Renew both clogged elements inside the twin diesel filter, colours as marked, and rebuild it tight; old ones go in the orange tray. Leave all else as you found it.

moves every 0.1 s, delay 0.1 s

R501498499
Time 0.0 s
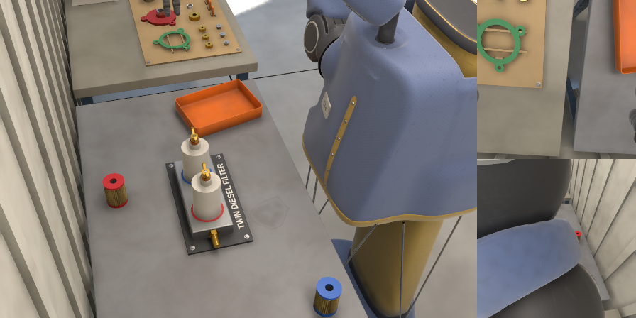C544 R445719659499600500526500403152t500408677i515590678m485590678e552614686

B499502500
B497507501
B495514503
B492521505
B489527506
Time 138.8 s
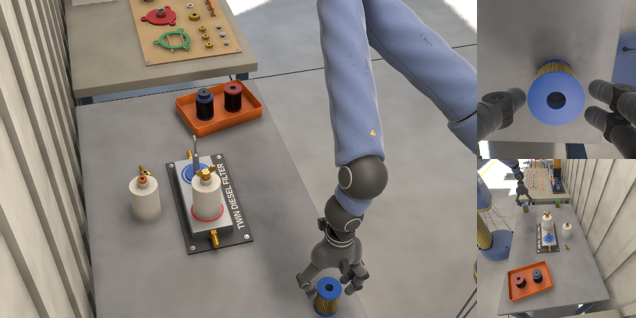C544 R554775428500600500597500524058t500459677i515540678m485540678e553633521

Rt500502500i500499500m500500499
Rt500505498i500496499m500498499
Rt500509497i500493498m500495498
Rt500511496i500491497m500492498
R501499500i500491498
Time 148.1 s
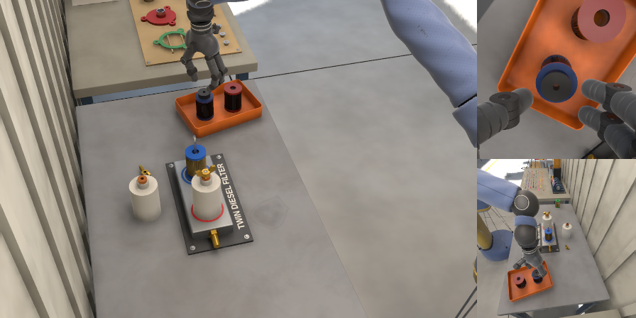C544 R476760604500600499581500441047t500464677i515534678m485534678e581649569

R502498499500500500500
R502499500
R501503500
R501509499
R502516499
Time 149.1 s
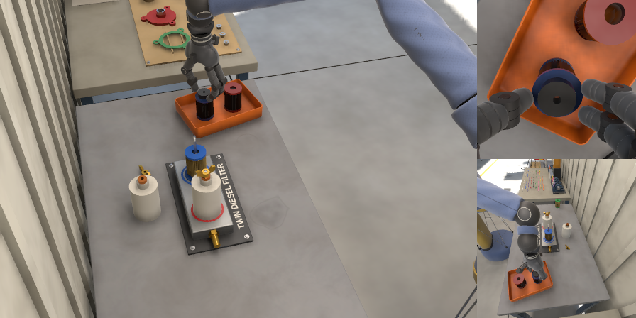C544 R475770604500600499581499441046t500465677i515534678m485534678e580654571

Rt500512500i500489500m500487500
Rt500501499i500499500m500498499
Rt500504498i500497499m500496498
Rt500508496i500494497m500493496
Rt500510496m500492497
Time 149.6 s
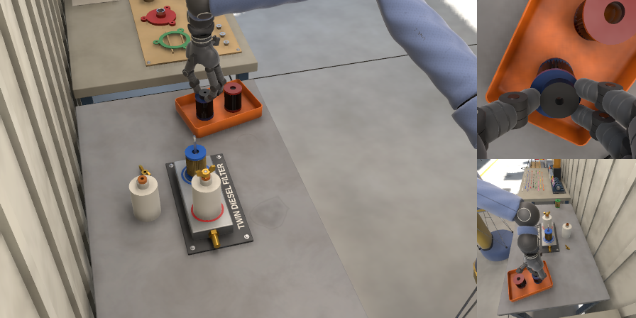C544 R476770604500600499581500441032t500473677i515527679m485527679e580654571

Rt500509497
R502497500
R501489500
R501478497
R501465488500497500500
R502457479500494500500
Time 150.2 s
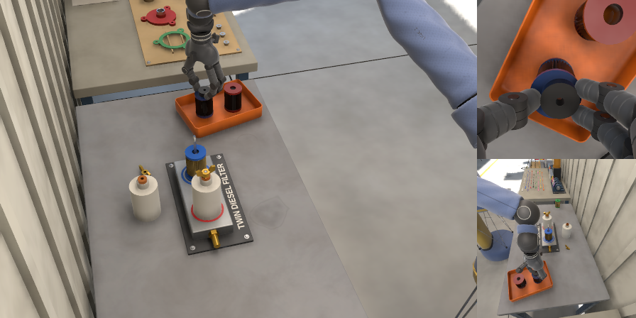C544 R475767604500600499581500441032t500473676i515528678m485527678e581652570

R501457469500490500500
R500462461500487500500
R500467456500486500500
R500470454500485500500
R500473452500484499500
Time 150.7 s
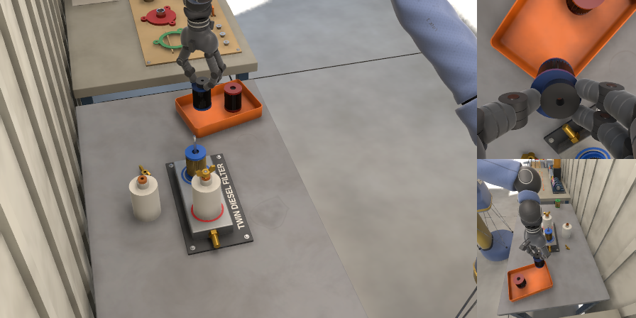C544 R475747587500600500591500458032t500473676i515528678m485527678e584637562

R501476451499484499500e496485483
R500479449499484500500
R500482449499483500500
R501485448499483500500
R501488447499483500500
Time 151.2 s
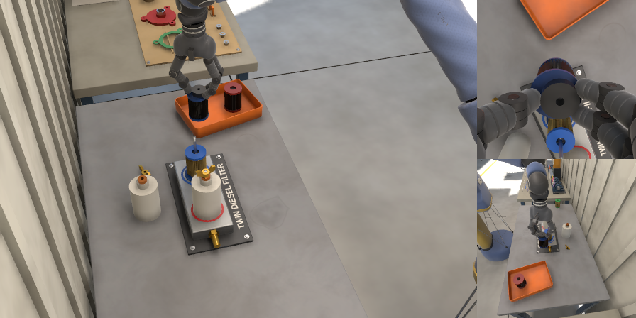C544 R474735560500600500599500488032t500473676i515528678m485527678e585625552

R500493447499483500500
R500499448499483500500
R501510457499486500500
R501518468499490500500
R501520483499494500500
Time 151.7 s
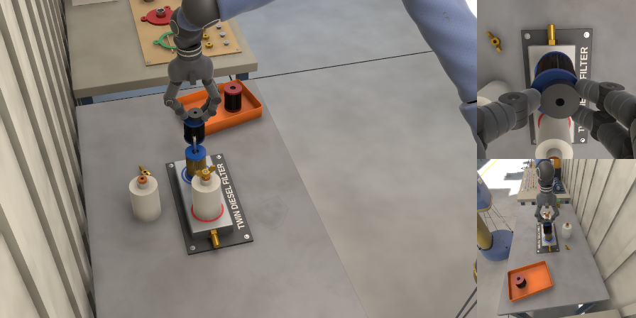C544 R473734532500600501598499519030t500474676i515527678m485526678e582619544

R501517493
R502509499
hold
hold
R502498499
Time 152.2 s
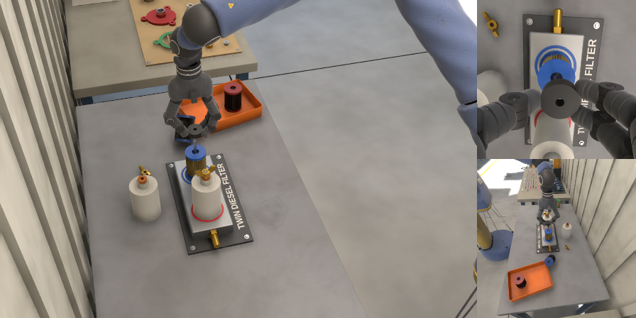C544 R473742528501600500597499524030t500474676i515527678m485526678e580622544

hold
hold
hold
R501499500
hold
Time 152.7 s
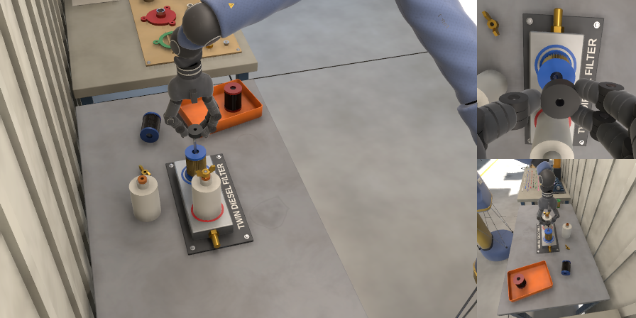C544 R473742528501600500597500524030t500474676i515527678m485526678e580622545

hold
hold
hold
hold
hold
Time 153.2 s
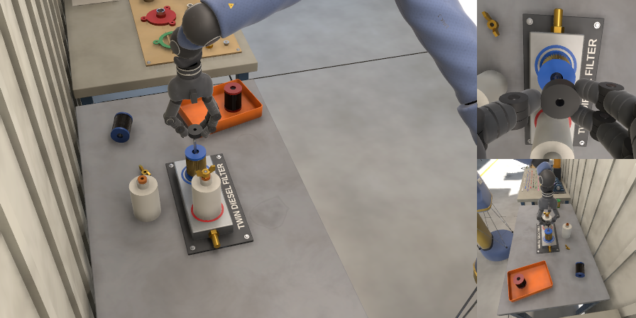C544 R473742528500600500597500524030t500474676i515527678m485526678e580622545

hold
hold
hold
hold
R501499500
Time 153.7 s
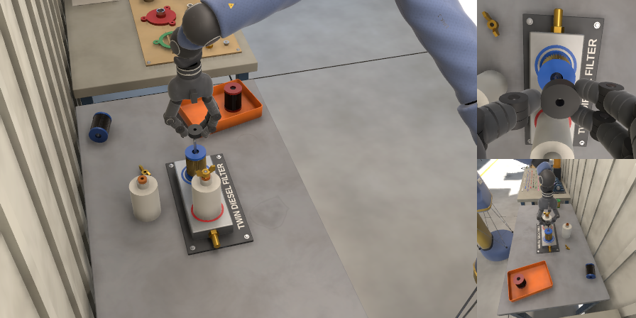C544 R473742528500600500597500524030t500474676i515527678m485526678e580622545

R499501499
R499503499
R500503499
R502503499
R502503499
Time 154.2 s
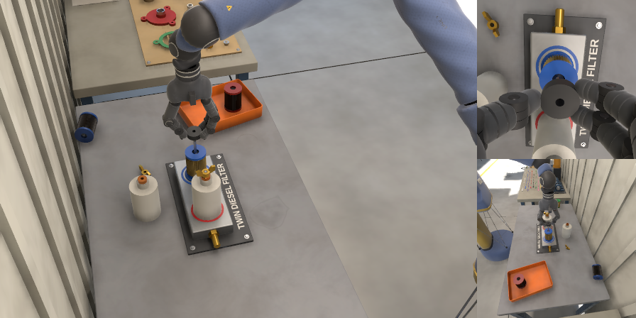C544 R472744528501600500597499524030t500474676i515527678m485526678e579623545

R502498500
hold
hold
hold
hold
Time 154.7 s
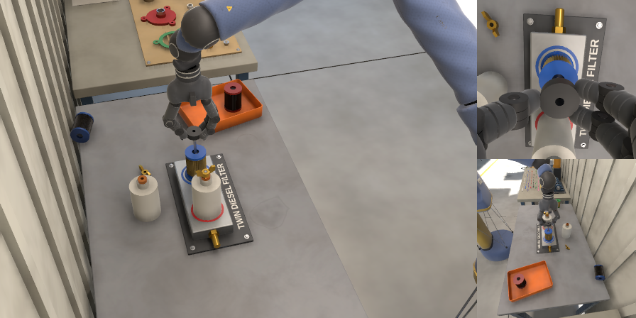C544 R472744528501600500597500524029t500474676i515527678m485524677e579623545

hold
Rt500507498i500495499m500497499
R501498499t500506499m500498500
hold
R501499499i500495499
R501499499m500496499
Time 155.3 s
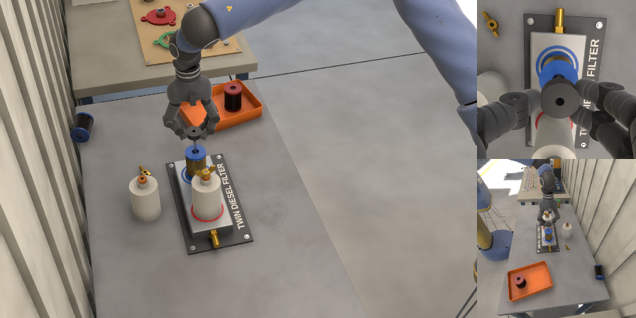C544 R472744528501600500597500524030t500474676i515528678m485525678e578623545

hold
R502499499
hold
R503498500
Rt500506498i500494499
R502499500i500495499m500497499
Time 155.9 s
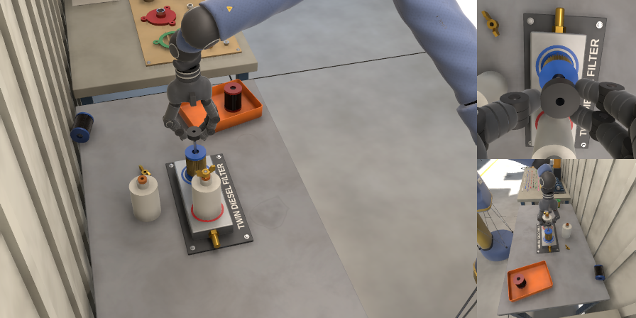C544 R472744528501600500597500524030t500474677i515528678m485525678e579623545

R501499501
Rt500505498
hold
R500498499
hold
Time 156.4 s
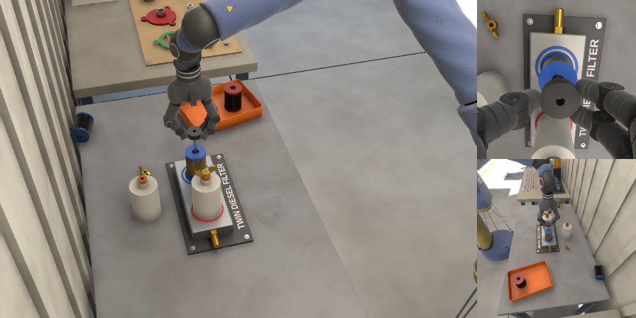C544 R472744528501600500597500524030t500474676i515528678m485525678e579623545

hold
R501498499
hold
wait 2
R502500499
R503501499
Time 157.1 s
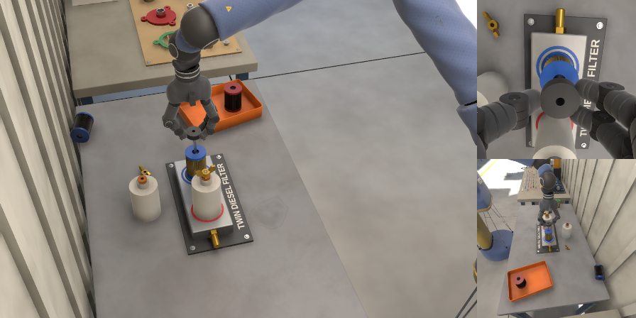C544 R472744528500600500597500524029t500474676i515528678m485525678e578624545

R503501500
R501498500t500507498i500493498m500496499
hold
Rt500508498
hold
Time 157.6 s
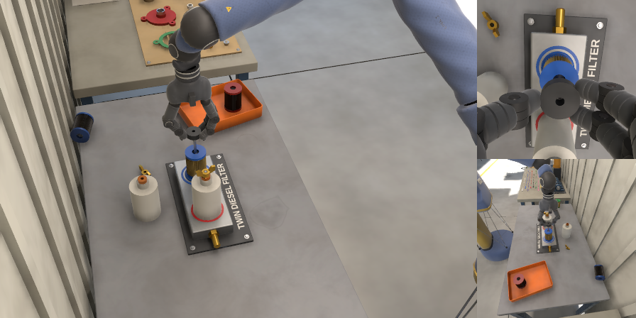C544 R472745528501600500597499524029t500475676i515527678m485525677e578624545

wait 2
R501499499t500505499i500494499m500497500
hold
R501499498
R502499498t500507498i500493498m500496499
R503499499t500508497
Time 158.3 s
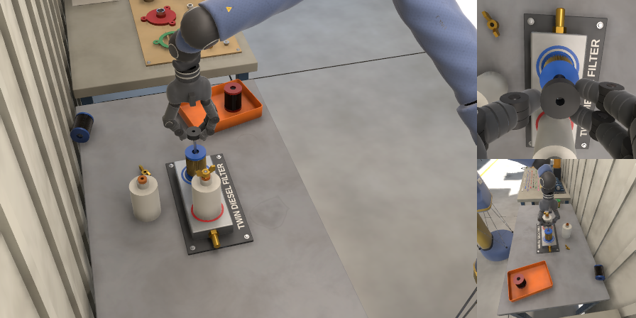C544 R472745527501600500597500524029t500474676i515528678m485525678e578624544

R504499499i500492498m500495499
R503499500t500507498i500493498m500496499
R503498501t500505498i500494498m500497499
R502498502
Rt500507498
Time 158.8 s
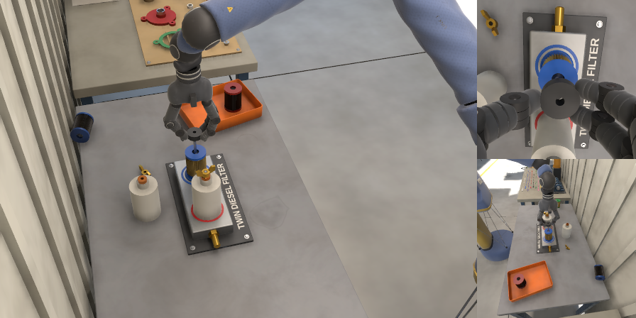C544 R472745527500600500597500524029t500474676i515527678m485525678e579624545

R501498502t500508497i500493498m500497499
R500498502t500509497m500496499
R499498501
hold
R500499499t500507498m500497499
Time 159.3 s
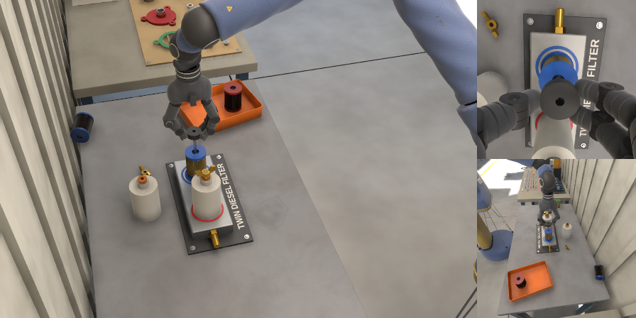C544 R472745528501600500597500524029t500475676i515527678m485525678e578624545

R500499498t500506499i500494499m500497500
R501499498t500507498i500493498
Rt500508498m500495499
Ri500492498
hold
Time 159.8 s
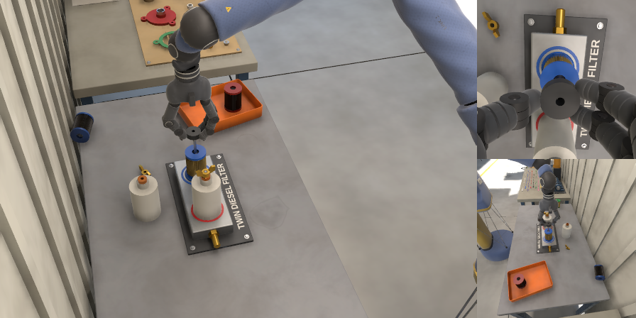C544 R472745528501600500597499524029t500475676i515527678m485525678e578624544

hold
R502500499
R503501499
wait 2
R501499499
hold
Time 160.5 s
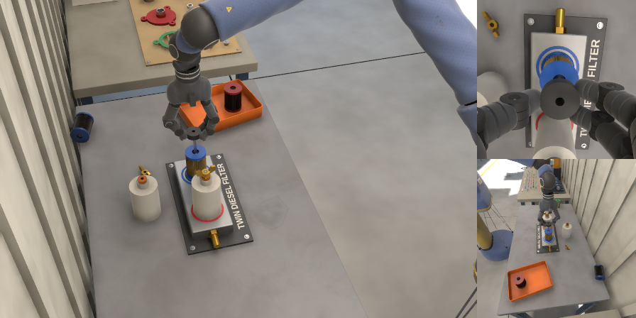C544 R472745528500600500597500524029t500475676i515527678m485525678e578624545

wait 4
R501499499
hold
R502499498
R503499497
R504499498
R504499499
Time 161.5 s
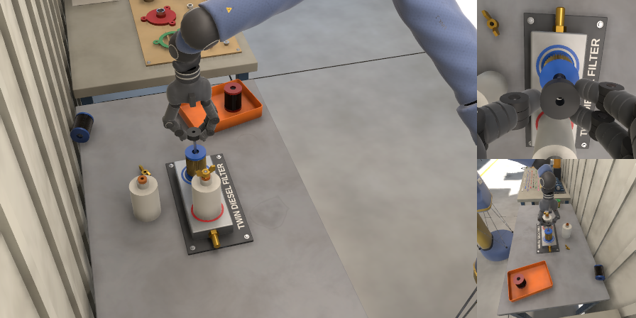C544 R472745527501600500597499524029t500475676i515527678m485525678e578624545

R504498501t500506498i500494498m500498499
R504498502
R503498502i500495499
R502498503t500508498i500495499m500498500
R501498503i500494499m500497500
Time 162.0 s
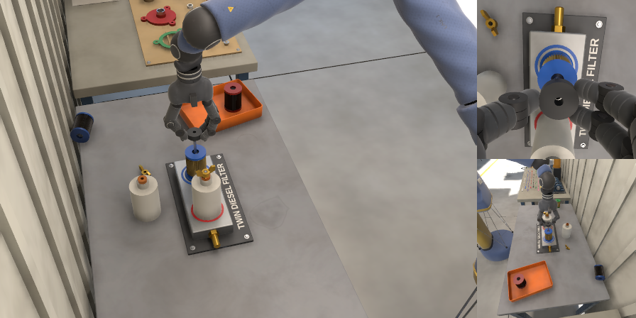C544 R473745528500600500597500524030t500474676i515527678m485524678e579624546

R500498502t500510497i500493498m500496499
R499499501
R498499500
R499498499t500509497
R500498499
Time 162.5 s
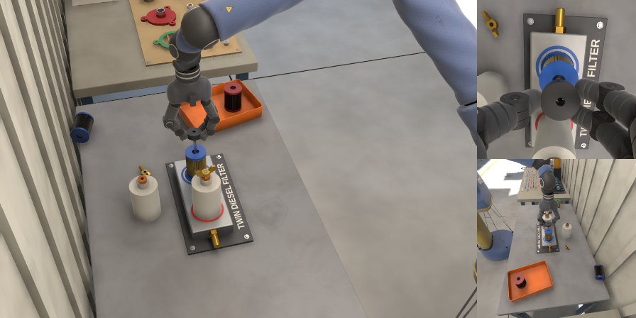C544 R472745528501600500597499524029t500475676i515528678m485526678e578624545

R500498499
hold
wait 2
R502498500
R503498500
R503499500t500506498
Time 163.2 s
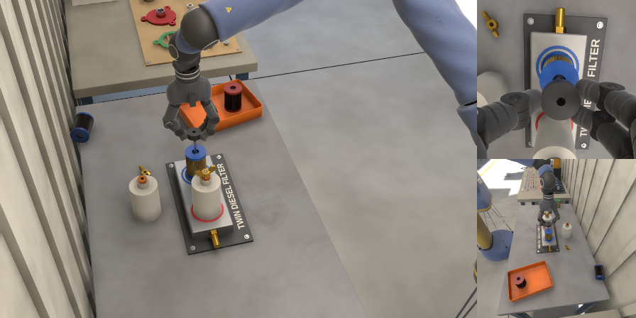C544 R472745528501600500597499524029t500475676i515528678m485526678e578624545

R502500500t500504498i500493498m500496499
hold
hold
hold
R502507500
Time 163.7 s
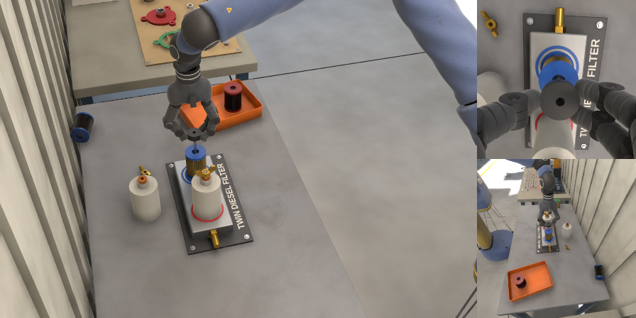C544 R472745528501600500597500524030t500474676i515528678m485525678e578624545

R502516500
R502522500
R502523501t500508498
R502518501t500509498i500493499m500496499
R502512500t500507498i500495499m500497499
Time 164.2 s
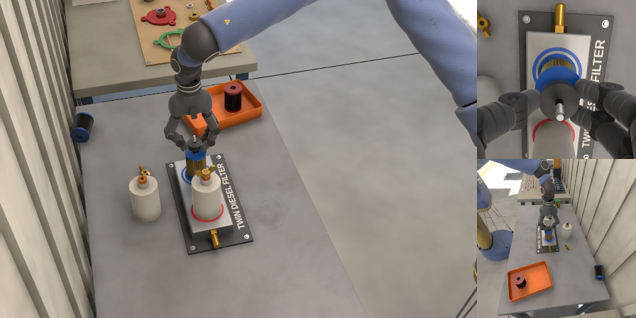C544 R472756528501600500597499524029t500474676i515527677m485525678e576628547

R502505500t500502500i500498500m500499500
R501501500t500499500i500501500m500501500
R501500500t500498500i500502500m500503500
Rt500497499i500504500m500504500
Rt500496499i500505500m500505500
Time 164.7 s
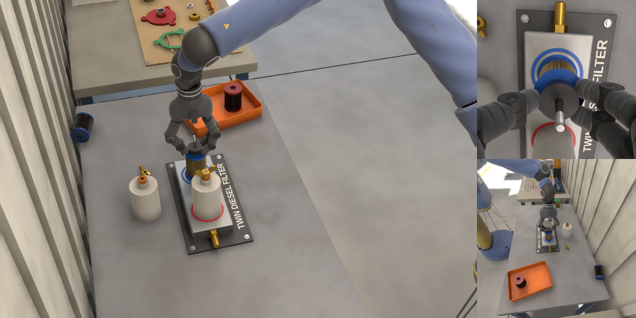C544 R472758528501600500597499524032t500472676i515528677m485526677e575630548

Rt500493500i500508501m500509501
Ri500509501m500510501
Rt500496501i500509501m500510501
R502498500t500496501i500509501m500512501
R502489500t500488500i500512500m500517500
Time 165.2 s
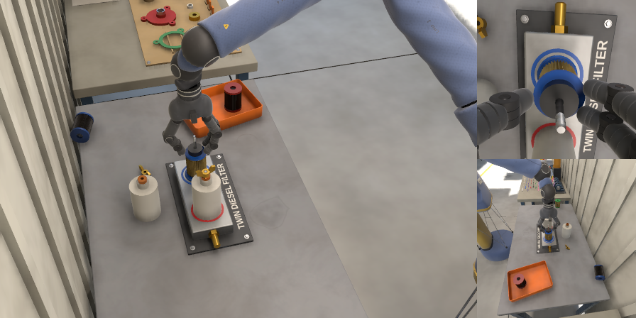C544 R472758528501600500597499524049t500465676i515537678m485535678e575630548

R502477499t500482500i500515500m500516500
R502463498i500511500m500511500
R501455498
R497457496
R492465493
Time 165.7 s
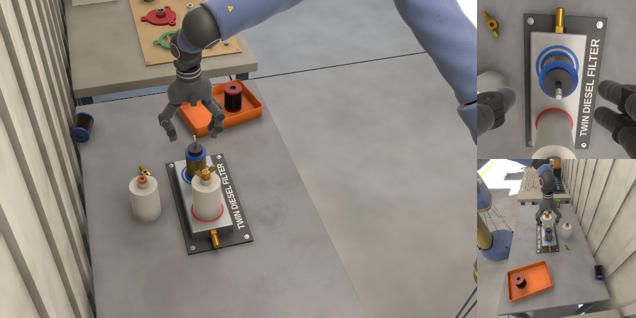C544 R472740527500600500597500524082t500447676i515552678m485552678e579621543

R481475484
R470485475
R463496470
R461506468
R462514469
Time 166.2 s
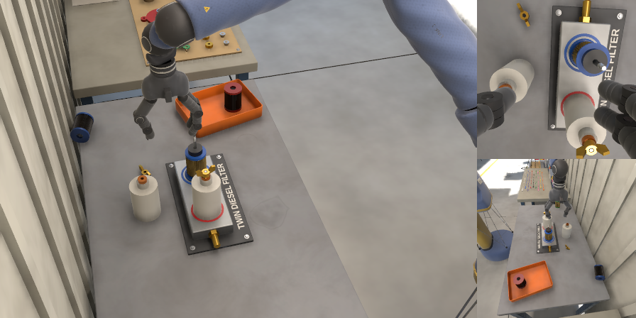C544 R457734516501600500597499524083t500447676i515552678m485552678e569620529

R464520471
R470527476
R479532482
R489528490
R498519497
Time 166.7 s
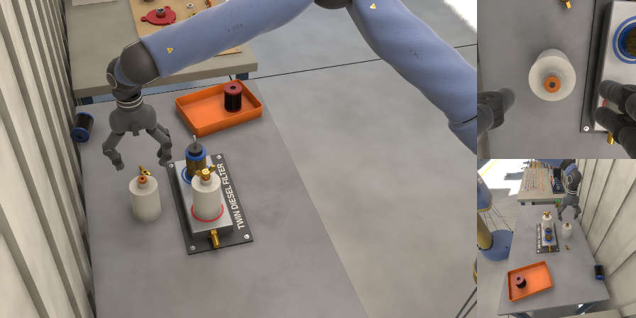C544 R440748503501600501597498524083t500447676i515552678m485552678e552631514

R502508500
hold
hold
hold
R502509499
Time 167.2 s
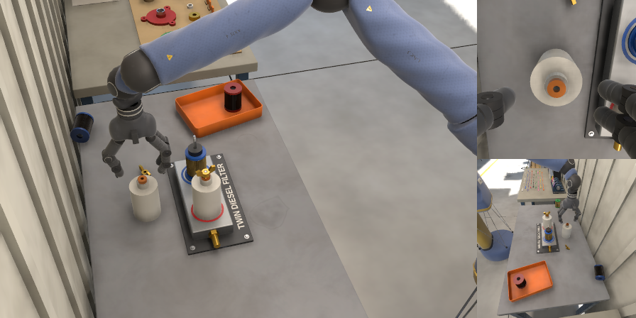C544 R439752503500600500597500524083t500447676i515552678m485552678e550633515

R502520499e490518506
R502531499
R502537500
R502531500
R502519499t500505500i500496500m500496500
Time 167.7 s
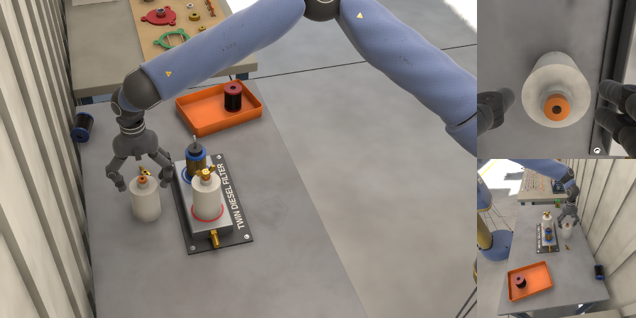C544 R439767503501600500597499524083t500447676i515552678m485552678e547640518

R502507499t500512500i500488500m500488500
R502501500t500512500
Rt500512500i500488500m500488500
R501499499t500503500i500498500m500498500
R501499499t500511498i500492498m500493498
Rt500518496i500486497m500487497
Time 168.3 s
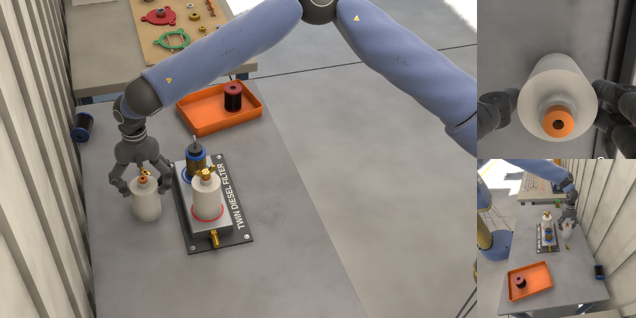C544 R439771503500600500597500524067t500455677i515544678m485544678e545643519

R502498500t500521495i500484497m500484497
R502489500t500521495i500483497m500483497
R502479500
R505465502
R510454505
R514449509
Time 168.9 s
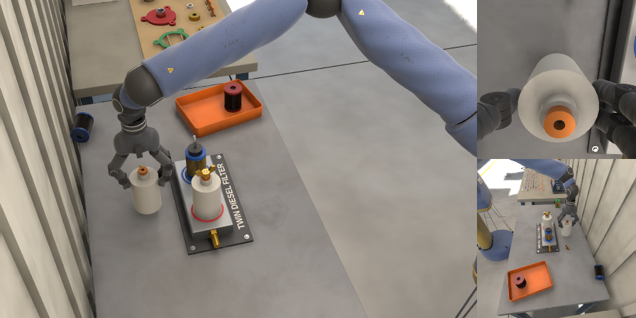C544 R441759504500600500597500524066t500456676i515544678m485544678e550636519

R517449512
R520452515
R522454516e519484509
R524455517e518491517
R526456519e519490516
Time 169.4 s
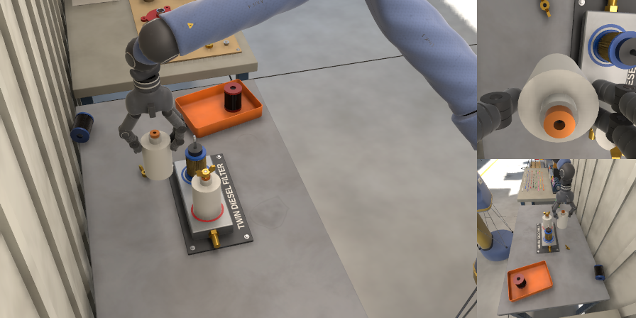C544 R451736511499600500597501524066t500456676i515544678m485544678e561625524

R528458520e521485510
R529460521e523483507
R530466522e523485508
R530475521e522488510
R525490518
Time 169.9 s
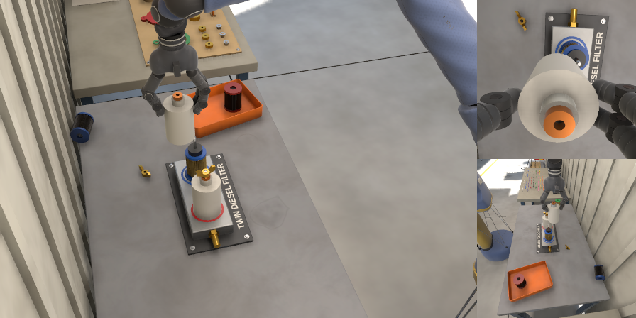C544 R466717523499600499597501524066t500456676i515544678m485544678e577616533

R518503513
R511512508
R505513503
R503507500
hold
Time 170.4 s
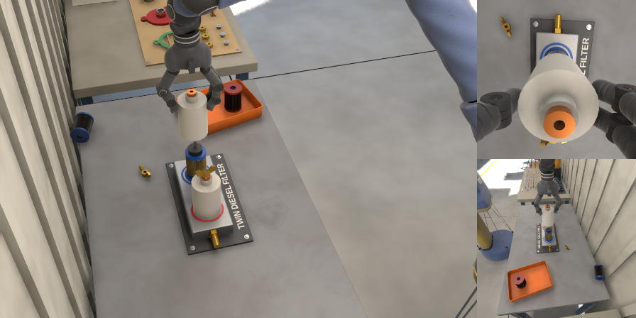C544 R472721528500600500597500524066t500456676i515544678m485544678e584616540

hold
hold
hold
hold
R500506499
R500515499
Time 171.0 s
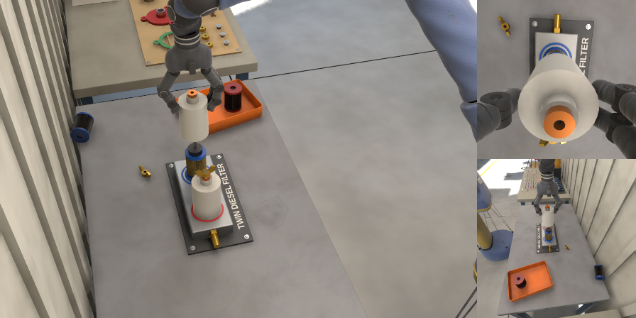C544 R473721528501600500597500524066t500456676i515544678m485544678e584616541

R501525499
R501532500
R502536500
R502536499
R502532499
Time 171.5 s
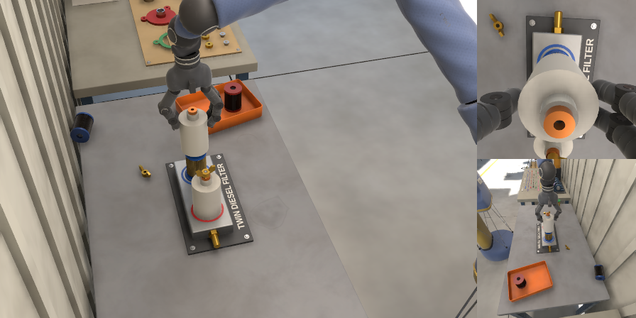C544 R472737528501600500597499524066t500456676i515544678m485544678e580623546

R502526500
R502520500
R502514500
R502512499
R502512499
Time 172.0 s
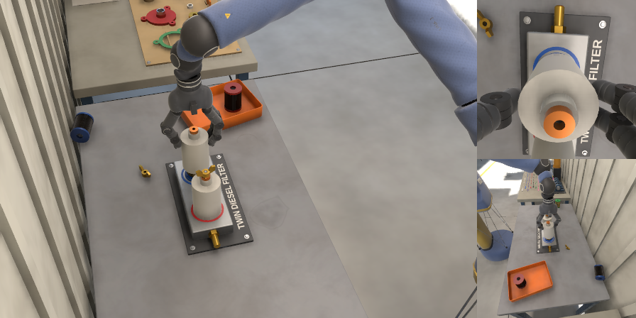C544 R472752528501600500597499524066t500456676i515544678m485544678e577630550

R501512500
R501511500
R502509500
R502506500t500516497i500487498m500487498
R502502499t500505500i500496500m500496500
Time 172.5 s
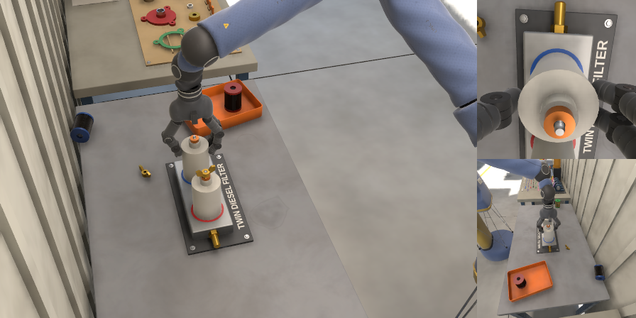C544 R472760528501600500597499524066t500456676i515544678m485544678e575634552

R502500499t500499500i500501500m500501500
Rt500498500i500502500m500502500
R501500500t500497500i500503500m500503500
Rt500496500i500504500m500504500
Rt500494500i500506500m500507500
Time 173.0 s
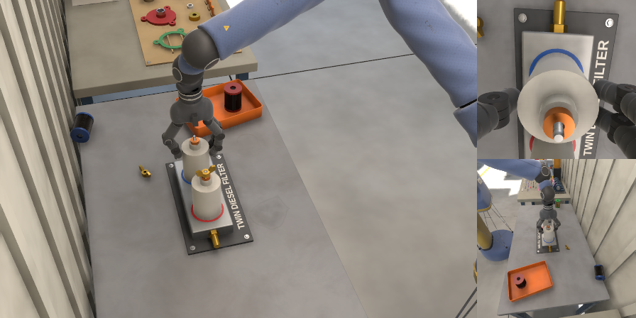C544 R472761528501600500597499524072t500452676i515547678m485546678e574635552

Ri500504500m500505500
Rm500503500
R502497499
hold
hold
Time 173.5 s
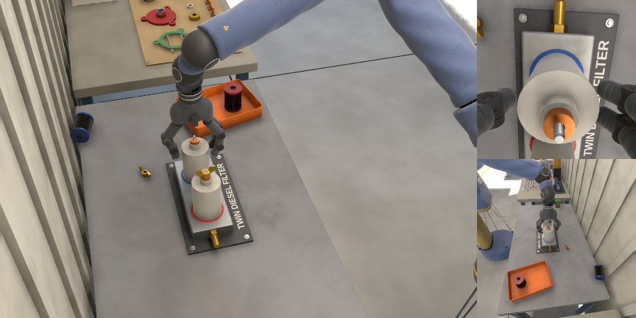C544 R472761528501600500597500524081t500447676i515551678m485551678e574635552

hold
R501489499
R501478499
R502464499
R502456500t500504500i500496500m500496500
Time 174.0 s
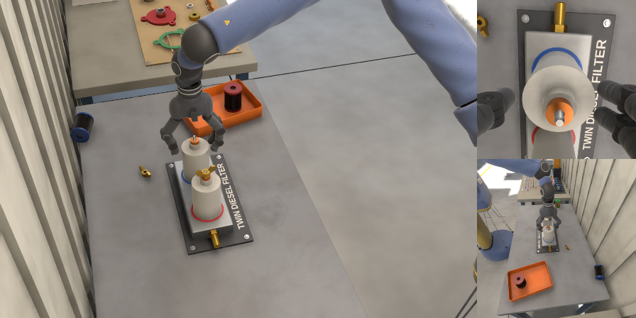C544 R472755528500600500597500524082t500447676i515551678m485551678e575632551

R499455499500499500500t500512500i500488500m500488500
R497462500500498500500t500512500m500488500
R487474502500495500500t500512500i500488500m500488500
R476486505500491500500t500512500i500488500m500488500
R466501507500487500500t500512500i500488500m500488500
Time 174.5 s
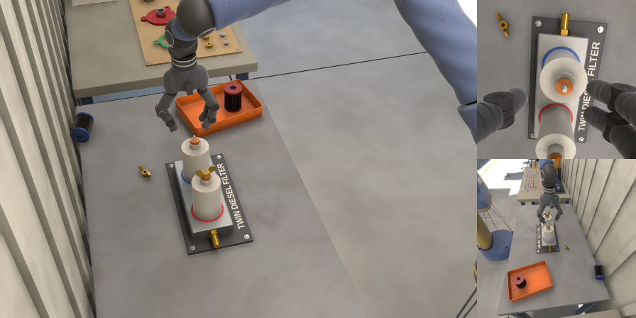C544 R468736528500600500595500530056t500460677i515538678m485539678e578623544

R460512509500484500500t500512500i500488500m500488500
R459522509500483501500t500503499i500498499m500498499
R462529509500484501500t500509497i500493498m500493498
R466534509500486501500t500501500i500499500m500499500
R470538508500488502500t500508498i500493499m500493499e466537489
